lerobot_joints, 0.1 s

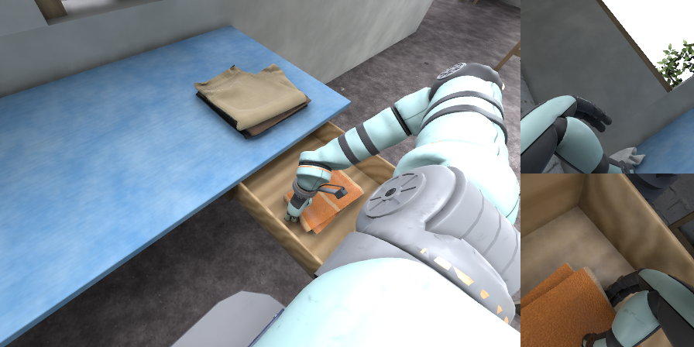R joints 32 90 -79 118 -130 44 126, 243 -420 712, 0 -52 -85, 0 85 -52, 47, tips 12 9 104, 18 69 105, 3 69 105. L joints 6 42 0 127 33 -37 44, 508 259 992, 68 -34 -64, -68 0 -73, 54, tips 12 -6 105, 18 -73 105, 3 -72 105. Torso joints 240. Base. Head -43 49. Camera 114 -54 1355, 38 -45 -81, -68 -73 9
{"right_j1.pos": 32.0, "right_j2.pos": 89.9, "right_j3.pos": -79.3, "right_j4.pos": 117.6, "right_j5.pos": -129.5, "right_j6.pos": 43.8, "right_j7.pos": 126.1, "right_grip.pos": 59, "right_thumb_x.pos": 12.2, "right_thumb_y.pos": 9.3, "right_thumb_z.pos": 103.8, "right_index_x.pos": 17.9, "right_index_y.pos": 69.2, "right_index_z.pos": 105.0, "right_middle_x.pos": 3.1, "right_middle_y.pos": 69.5, "right_middle_z.pos": 105.0, "left_j1.pos": 5.8, "left_j2.pos": 41.8, "left_j3.pos": -0.1, "left_j4.pos": 127.4, "left_j5.pos": 33.4, "left_j6.pos": -36.9, "left_j7.pos": 44.0, "left_grip.pos": 67, "left_thumb_x.pos": 12.5, "left_thumb_y.pos": -5.7, "left_thumb_z.pos": 104.7, "left_index_x.pos": 17.9, "left_index_y.pos": -72.9, "left_index_z.pos": 105.3, "left_middle_x.pos": 3.1, "left_middle_y.pos": -72.5, "left_middle_z.pos": 105.2, "t1.pos": 239.8, "forward.pos": 0.0, "left.pos": 0.0, "turn_left.pos": 0.0, "pan.pos": -43.1, "tilt.pos": 48.7}

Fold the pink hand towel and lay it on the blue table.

{"right_j1.pos": 32.1, "right_j2.pos": 90.2, "right_j3.pos": -79.1, "right_j4.pos": 118.0, "right_j5.pos": -126.1, "right_j6.pos": 42.3, "right_j7.pos": 124.3, "right_grip.pos": 59, "right_thumb_x.pos": 12.2, "right_thumb_y.pos": 9.2, "right_thumb_z.pos": 103.8, "right_index_x.pos": 17.8, "right_index_y.pos": 69.4, "right_index_z.pos": 105.0, "right_middle_x.pos": 3.1, "right_middle_y.pos": 69.6, "right_middle_z.pos": 105.0, "left_j1.pos": 5.8, "left_j2.pos": 41.8, "left_j3.pos": 0.0, "left_j4.pos": 127.4, "left_j5.pos": 33.4, "left_j6.pos": -36.9, "left_j7.pos": 44.0, "left_grip.pos": 67, "left_thumb_x.pos": 12.6, "left_thumb_y.pos": -5.8, "left_thumb_z.pos": 104.7, "left_index_x.pos": 17.9, "left_index_y.pos": -73.1, "left_index_z.pos": 105.3, "left_middle_x.pos": 3.2, "left_middle_y.pos": -72.7, "left_middle_z.pos": 105.3, "t1.pos": 239.8, "forward.pos": 0.0, "left.pos": 0.0, "turn_left.pos": 0.0, "pan.pos": -43.1, "tilt.pos": 48.7}
